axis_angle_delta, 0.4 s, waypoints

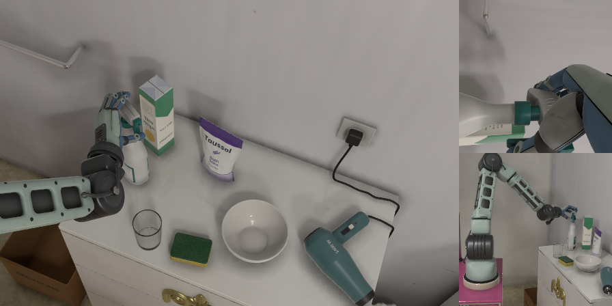R 810 238 214, 89 -4 -46, 27 85 45, 72, tips 12 -2 104, 18 85 106, 3 80 106, -11 79 102, -23 77 91. Camera 343 -261 1132, 48 27 -84, 58 -81 7

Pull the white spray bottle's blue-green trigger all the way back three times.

position: 0.0 0.0 0.0; gripper: 4.3; thumb: 0.1 3.6 -0.2; index: -0.1 -2.0 0.3; middle: 0.0 -1.4 -0.1; ring: 0.0 -0.4 0.1; little: 0.0 0.2 -0.1
